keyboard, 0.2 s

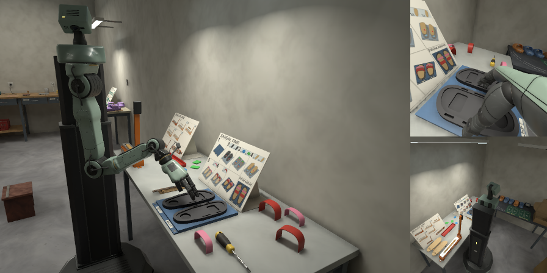R -73 573 1154, 36 91 19, 48 -1 -88, 114, tips 19 -9 149, 31 122 150, 7 125 150, -13 51 68. Base. Camera 644, 0 26 97, 100 -1 0

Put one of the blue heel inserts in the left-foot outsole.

> r7 x1 middle 0 -1 0 ring 0 -1 5
